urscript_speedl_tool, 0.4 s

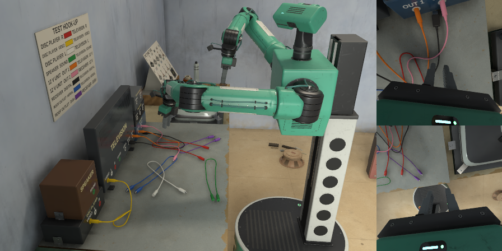R 162 540 1593, -15 99 0, 11 1 99, 30. L -125 741 1510, -18 98 11, 52 0 85, 19. Base. Camera 809, -1 44 90, 100 2 0

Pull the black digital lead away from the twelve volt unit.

speedl(in_tool([0.000, 0.000, 0.000, 0.00, 0.00, 0.00]), a=5) # right
rq_move(186) # right
speedl(in_tool([-0.012, -0.005, 0.061, -0.04, 0.00, 0.17]), a=5) # left
rq_move(212) # left
set_base([0.000, 0.000, 0.000])
